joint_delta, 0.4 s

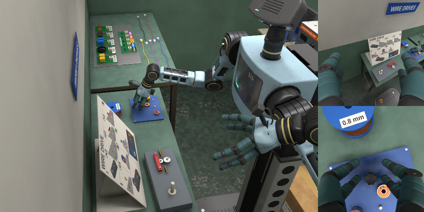R joints -1 23 16 94 22 -77 91, 469 -446 42, 36 -8 -93, -23 -97 0, 42, tips 19 -29 131, 19 29 131, -19 29 131, -19 -29 131. L joints -23 57 84 138 -67 90 -83, 328 331 511, 74 -44 -51, -45 -89 10, 112, tips 19 66 131, 19 -66 131, -19 -66 131, -19 66 131. Torso joints 785. Base. Camera 596 837 1056, -15 -77 -62, -98 18 1

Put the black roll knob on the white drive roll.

R500500500500500500500470t500516497i500478495m500478495r500522495 B500500500
